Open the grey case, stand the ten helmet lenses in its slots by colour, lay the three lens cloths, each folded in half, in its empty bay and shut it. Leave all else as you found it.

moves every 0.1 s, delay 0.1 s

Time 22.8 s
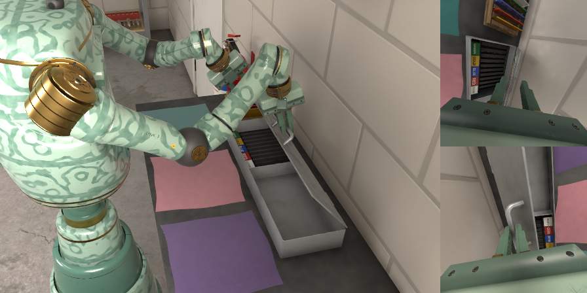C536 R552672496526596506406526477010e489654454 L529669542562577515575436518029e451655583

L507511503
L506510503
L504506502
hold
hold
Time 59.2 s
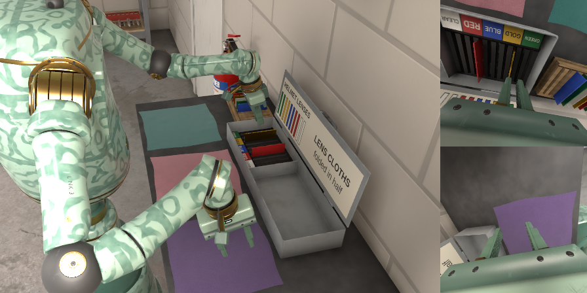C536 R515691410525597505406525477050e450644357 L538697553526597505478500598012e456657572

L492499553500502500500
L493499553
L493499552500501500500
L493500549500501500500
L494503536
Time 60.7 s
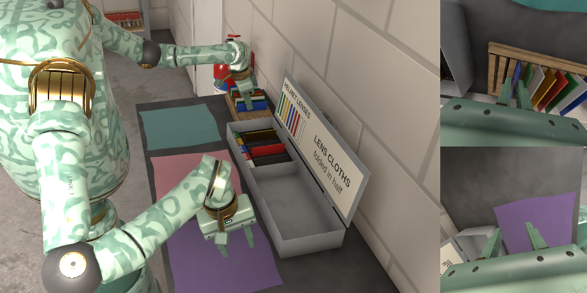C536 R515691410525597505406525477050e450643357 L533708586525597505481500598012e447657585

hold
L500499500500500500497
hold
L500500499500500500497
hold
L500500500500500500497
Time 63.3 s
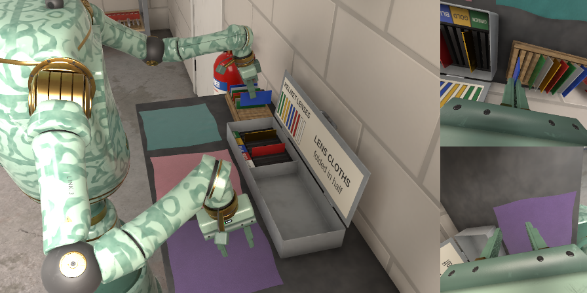C536 R515691410525597505406525477050e450643357 L535690571525597504481500598002e453654581

L504500455
L504499456500498500500
L504499456500498500500
L504500455500498500500
L504501457500498500500
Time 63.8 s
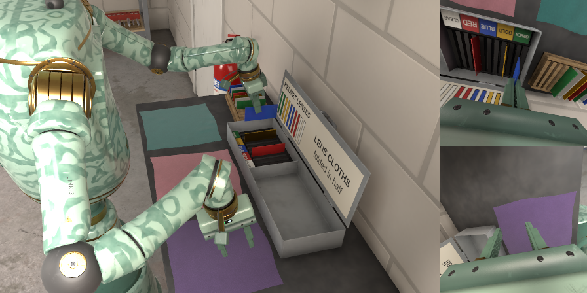C536 R515691410525597505406525477050e450643357 L538690547525597506477500597002e460655569

L505504468
L504508479
L502515490
L500521498
L499522500
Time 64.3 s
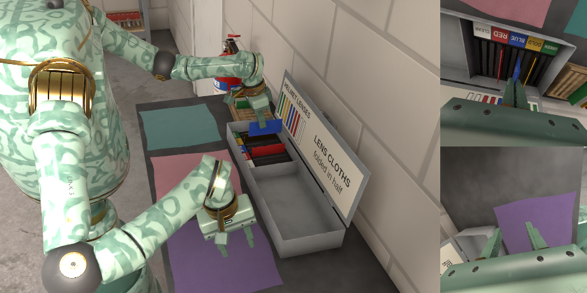C536 R515691410525597505406525477050e450643357 L540695534524597506476500597002e462656561

L499520500
L499512500
hold
hold
hold
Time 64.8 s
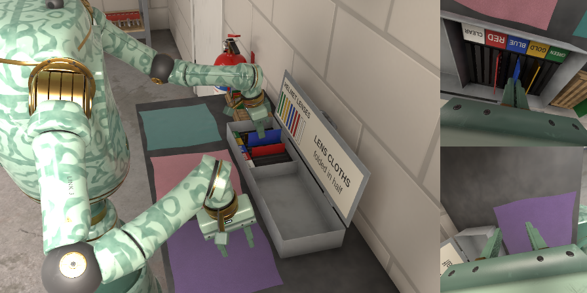C536 R515691410525597505406525477050e450643357 L539702534525597506476500597002e461658561

L500500500
L500502500
L500504501500499499500
L500505501
L500505500
L500505500
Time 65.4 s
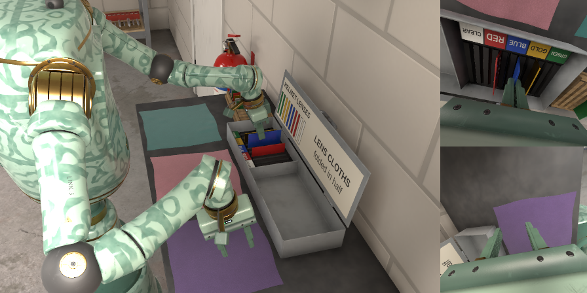C536 R515691410525597505406525477050e450643357 L540704535525597506475500597002e460658561

L500506500
L499506500
L499505500
L500505500
L500505500
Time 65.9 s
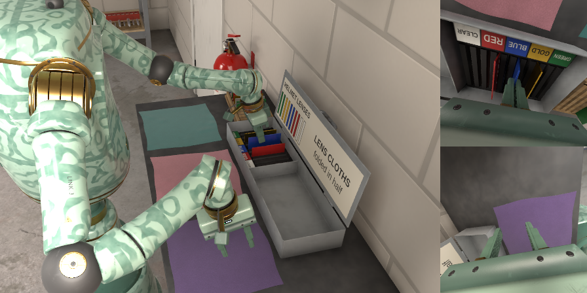C536 R515691410525597505406525477050e450643357 L540707535525597506475500597002e460659561

L499505500
L499503500
hold
L500500500
hold
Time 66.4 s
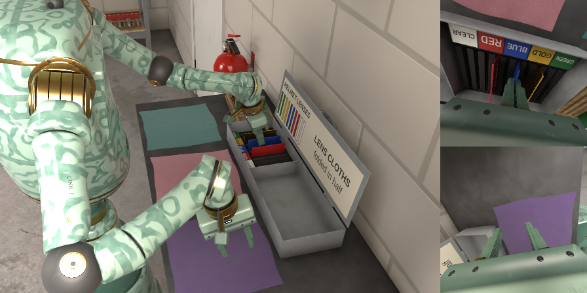C536 R515691410525597505406525477050e450643357 L540709534525597506475500597002e460659560

L500499500501500500510
hold
hold
L499500500
hold
hold
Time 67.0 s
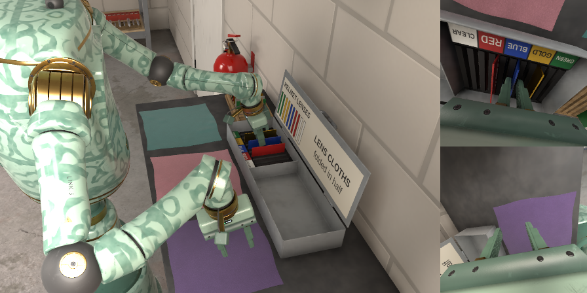C536 R515691410525597505406525477050e450643357 L540709534525596507475500597012e460659560

hold
hold
L500495500
L500489500
L500484500
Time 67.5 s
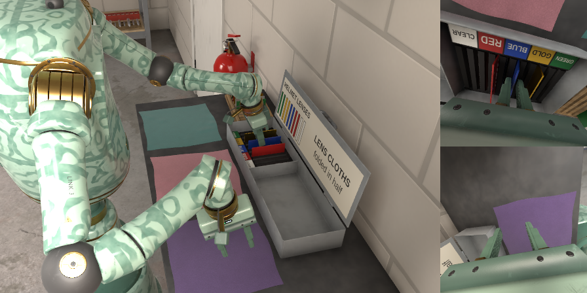C536 R515691410525597505406525477050e450643357 L540708534526596507475500597012e460659560

L499481501
L499479504
L498479510
L496487525499501500500
L495495541499502500500
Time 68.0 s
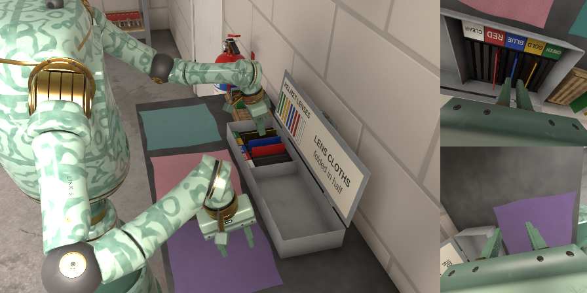C536 R515691410525597505406525477050e450643357 L539698537526596507476500597012e460657565

L494499548500502501500
L493499548500502501500
L493499548
L494499548500501500500
L494499548500502500500
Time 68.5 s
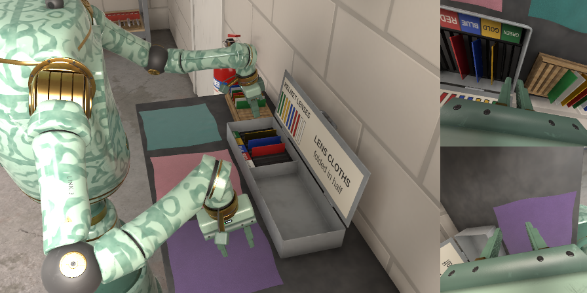C536 R515691410525597506406525477050e450643357 L536697563525597505479500598012e453656579

L494499548500502500500
L494499548500502500500
L494499546
L494503534
L496507520
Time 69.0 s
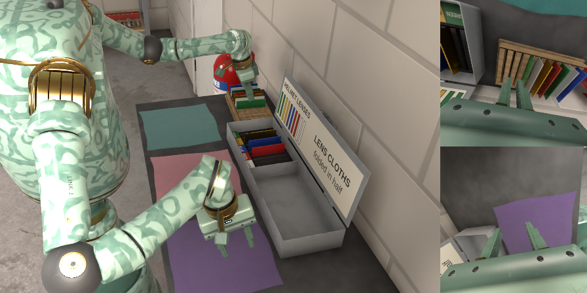C536 R515691410525597505406525477050e450643357 L533697588525597504482500598012e447653589

L498511508
L499514502
L499516499
L499516500
L500513500
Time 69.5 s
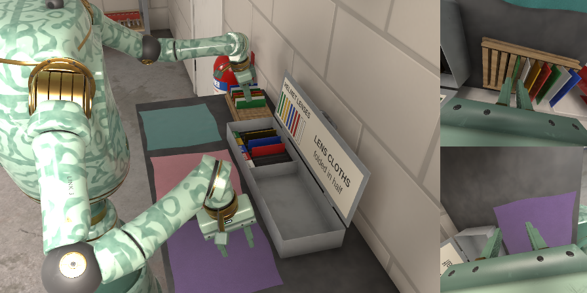C536 R515691410525597505406525477050e450643357 L532704591525597504482500598012e446655588

L500509499
L500505499
hold
hold
hold
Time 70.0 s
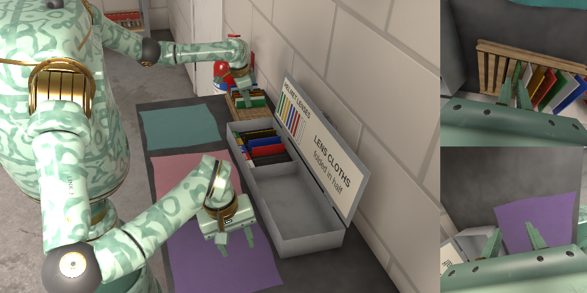C536 R515691410525597505406525477050e450643357 L532708591525597504482500598012e446655587

hold
hold
hold
L499499500500500500497
hold
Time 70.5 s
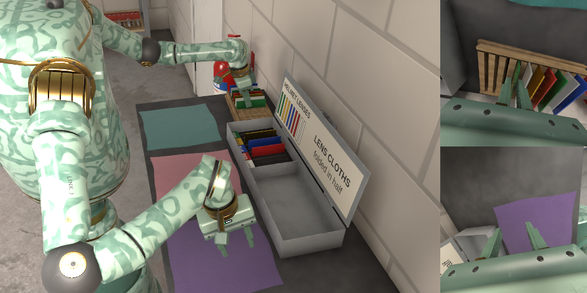C536 R515691410525597505406525477050e450643357 L532708591525597505482500598012e446655587

L500500500500500500497
L500500500
L500500500500500500497
hold
hold
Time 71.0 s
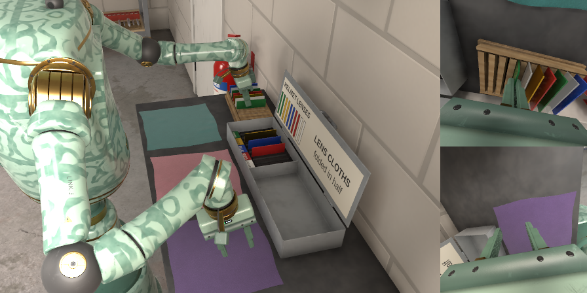C536 R515691410525597505406525477050e450643357 L532708591525597505482500598002e446655587

L500494500500500499506
L500487500
L500480500
L500474499
L501471495
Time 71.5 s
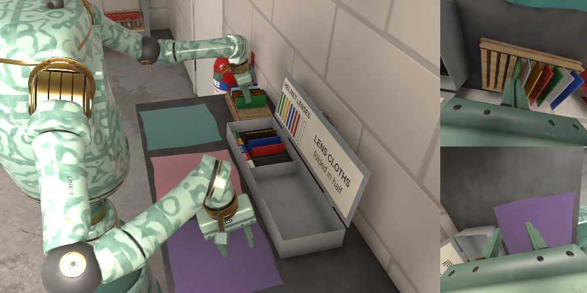C536 R515691410525597505406525477050e450643357 L532701591526597505482500598002e446654589

L502473488
L503479479
L504485471
L503493466
L501498463500498500500
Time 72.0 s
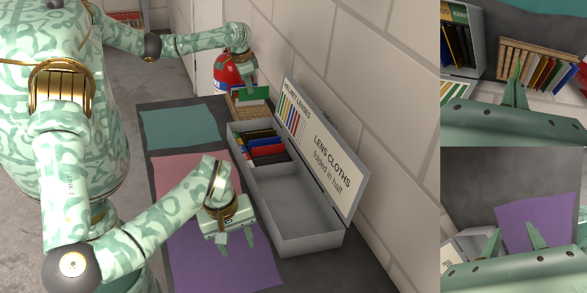C536 R515691410525597505406525477050e450643357 L534690581526596505482500598002e450652587

L500500463500497500500
L499500463500497500500
L500500463
L500501464500498500500
L501504471
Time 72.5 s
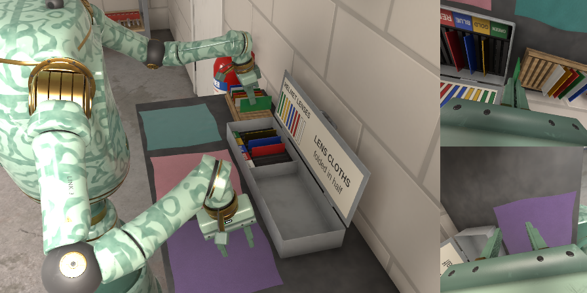C536 R515691410525597505406525477050e450643357 L534690561526596506477500597002e454655579

L503509480
L502516490499500500500
L500520497
L499522500
L500520501
